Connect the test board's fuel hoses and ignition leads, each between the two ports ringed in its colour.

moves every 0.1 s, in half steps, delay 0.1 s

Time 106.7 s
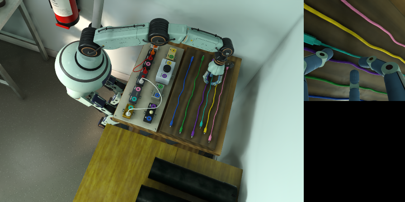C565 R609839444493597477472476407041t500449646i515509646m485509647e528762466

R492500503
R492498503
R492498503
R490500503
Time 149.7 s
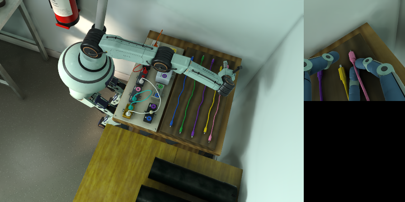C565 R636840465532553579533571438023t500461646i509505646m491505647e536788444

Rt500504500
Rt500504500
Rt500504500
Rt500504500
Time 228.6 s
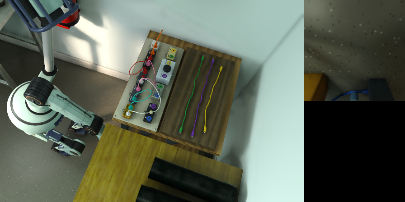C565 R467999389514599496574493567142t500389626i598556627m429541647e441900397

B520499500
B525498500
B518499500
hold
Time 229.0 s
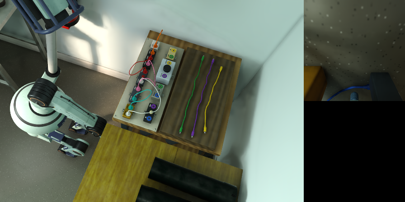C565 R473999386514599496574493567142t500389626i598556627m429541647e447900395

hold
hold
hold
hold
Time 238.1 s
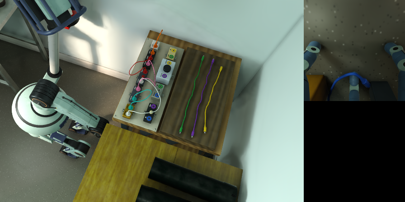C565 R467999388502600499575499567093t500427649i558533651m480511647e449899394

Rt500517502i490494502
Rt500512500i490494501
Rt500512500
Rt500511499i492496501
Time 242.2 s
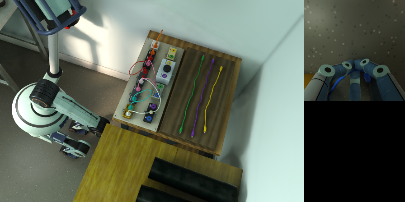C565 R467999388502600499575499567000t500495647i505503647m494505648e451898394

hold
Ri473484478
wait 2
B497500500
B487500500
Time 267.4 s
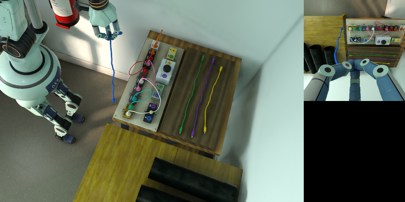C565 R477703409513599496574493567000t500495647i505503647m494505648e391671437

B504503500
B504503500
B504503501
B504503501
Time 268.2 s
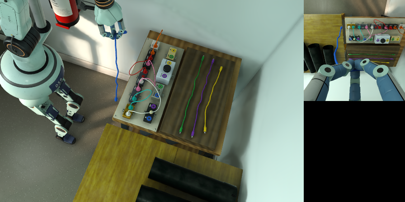C565 R481703410513599496574493567000t500495647i505503647m494505648e395671438

B505503500
B505503500
B504503500
B504503500
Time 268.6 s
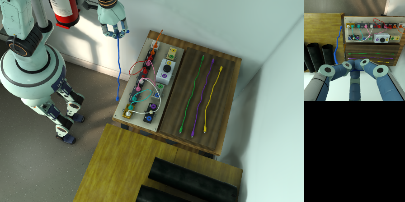C565 R483703411513599496574493567000t500495647i505503647m494505648e398671439

B504503500
B503503500
B503503500
B503503500
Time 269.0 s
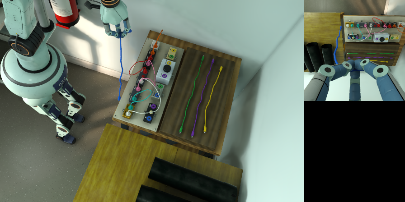C565 R485703412513599496574493567000t500495647i505503647m494505648e399671440

B503502500
B503502500
B503502500
B503502500
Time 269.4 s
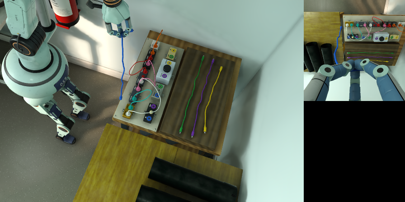C565 R487703412513599496574493567000t500495647i505503647m494505648e401671440

hold
B502501500
B502502500
hold
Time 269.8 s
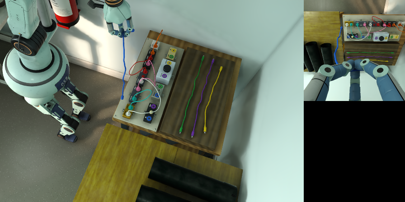C565 R488703413513599496574493567000t500495647i505503647m494505648e402671441

hold
B501500500
hold
hold
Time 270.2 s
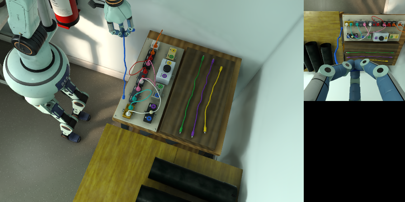C565 R488703413513599496574493567000t500495647i505503647m494505648e403671441

hold
B500501500
B501501500
hold
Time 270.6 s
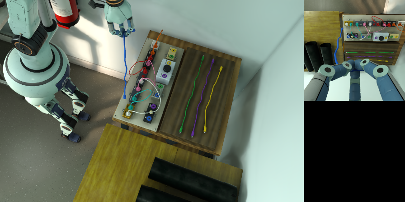C565 R488703413513599496574493567000t500495647i505503647m494505648e403671441

B502501500
B502502500
B502502500
B502502500
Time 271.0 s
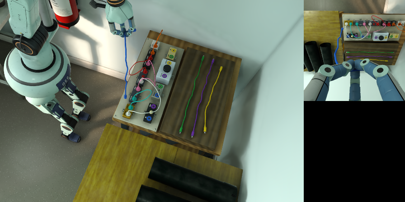C565 R490703413513599496574493567000t500495647i505503647m494505648e404671441

B503502500
B503502500
B503502500
B503502500
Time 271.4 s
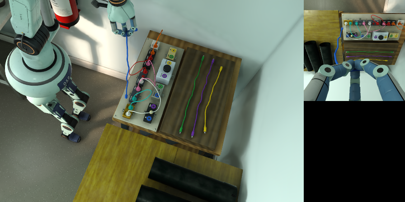C565 R491703414513599496574493567000t500495647i505503647m494505648e405671442

B503503500
B504503500
B504503501
B504503501
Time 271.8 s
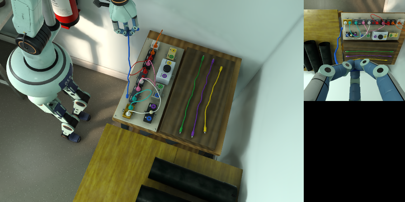C565 R493703415513599496574493567000t500495647i505503647m494505648e407671442

B504503500
B504503499
B504503500
B504504500
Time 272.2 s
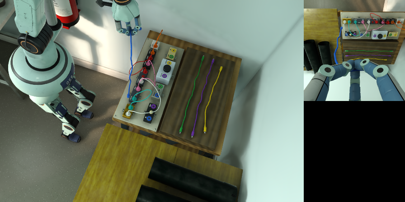C565 R495703415513599496574493567000t500495647i505503647m494505648e409671443

B504504500
B504503500
B505503500
B505503500
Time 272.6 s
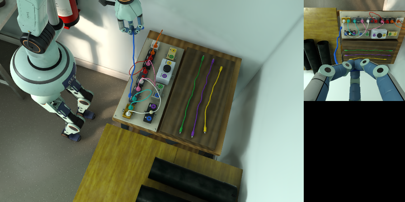C565 R497703416513599496574493567000t500495647i505503647m494505648e411671444

B504503500
B504503500
B504503500
B504503500
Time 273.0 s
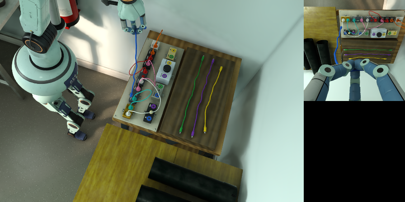C565 R499703417513599496574493567000t500495647i505503647m494505648e413671445

B504503500
B503503500
B503503500
B503503500
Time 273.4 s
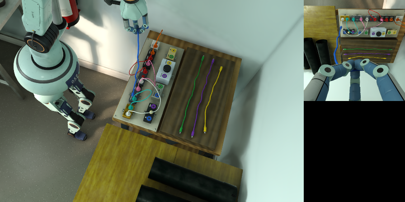C565 R501703417513599496574493567000t500495647i505503647m494505648e415671445

B503502500
B503502500
B503502500
B503502500
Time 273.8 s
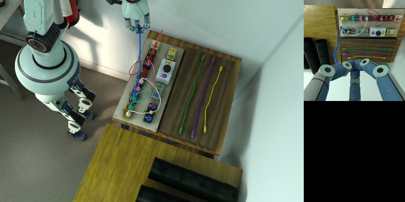C565 R503703418513599496574493567000t500495647i505503647m494505648e417671446

hold
B501501500
B501501500
hold
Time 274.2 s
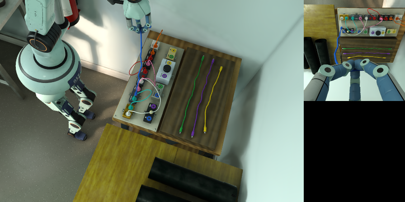C565 R504703418513599496574493567000t500495647i505503647m494505648e418671446

B501501500
hold
hold
hold
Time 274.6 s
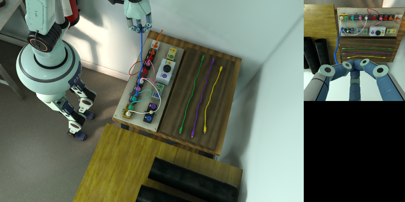C565 R504703419513599496574493567000t500495647i505503647m494505648e418671447

B501500500
hold
B501501500
B501502500
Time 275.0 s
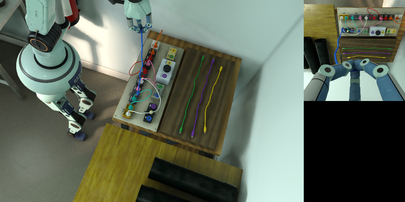C565 R504703418513599496574493567000t500495647i505503647m494505648e419671447

B502502500
hold
B502501500
B503502500
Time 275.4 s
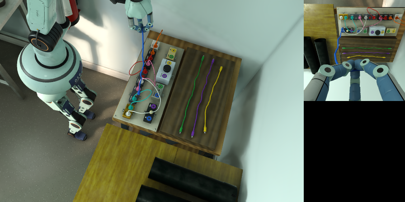C565 R505703419513599496574493567000t500495647i505503647m494505648e419671447

B503502500
B503502500
B503503501
B503503501
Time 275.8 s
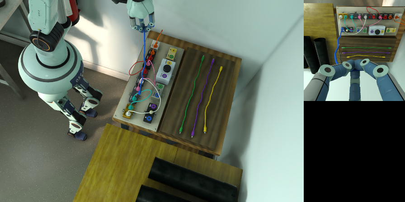C565 R507703419513599496574493567000t500495647i505503647m494505648e421671447

B504503500
B504503499
B504503500
B504503500
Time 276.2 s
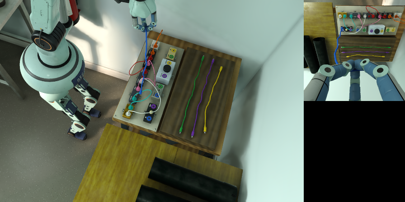C565 R509703420513599496574493567000t500495647i505503647m494505648e423671448

B504503500
B504503500
B504503500
B504503500
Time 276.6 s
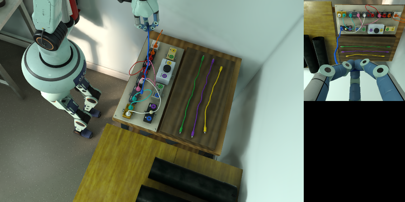C565 R511703421513599496574493567000t500495647i505503647m494505648e425671449

B504504500
B505504500
B505503500
B504503500
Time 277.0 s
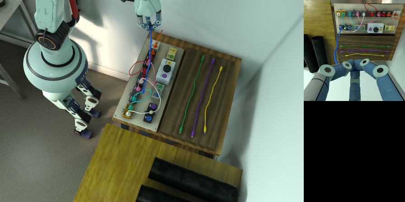C565 R513703422513599496574493567000t500495647i505503647m494505648e427671450

B504503500
B504503500
B504503500
B504503500
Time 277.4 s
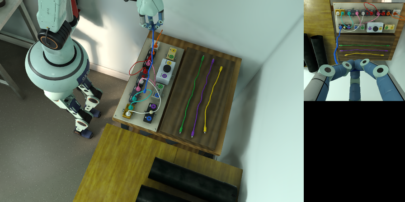C565 R515703423513599496574493567000t500495647i505503647m494505648e429671450

B503503500
B503503500
B503502500
B503502500
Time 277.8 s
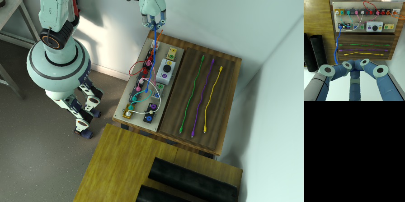C565 R517703423513599496574493567000t500495647i505503647m494505648e431671451

B503502500
B503502500
hold
B502502500
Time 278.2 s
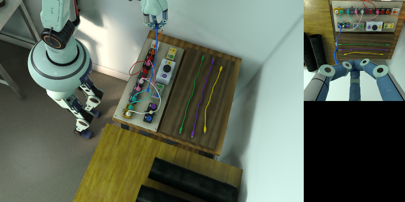C565 R518703424513599496574493567000t500495647i505503647m494505648e433671452

hold
hold
B501501500
hold
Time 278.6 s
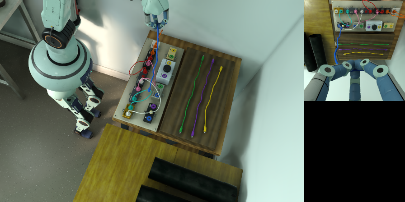C565 R519703424513599496574493567000t500495647i505503647m494505648e433671452

hold
hold
hold
B501500500
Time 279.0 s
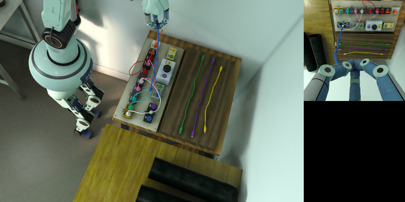C565 R519703424513599496574493567000t500495647i505503647m494505648e434671452

hold
B501501500
B502502500
hold
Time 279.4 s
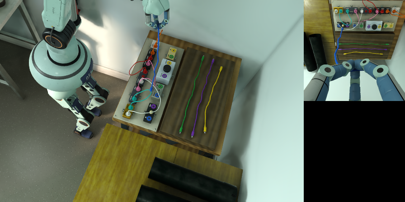C565 R520703424513599496574493567000t500495647i505503647m494505648e434671452

B502501501
B502502501
B503502500
B503502499
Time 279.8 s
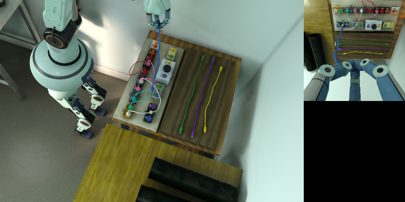C565 R521703425513599496574493567000t500495647i505503647m494505648e435671453

B503502500
B503503500
B504503500
B504503500
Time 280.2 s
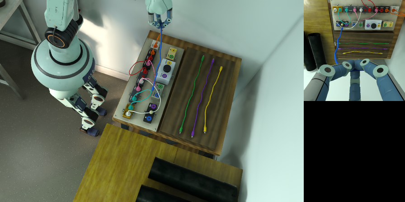C565 R522703425513599496574493567000t500495647i505503647m494505648e437671453

B504503500
B504503500
B504503500
B504503500
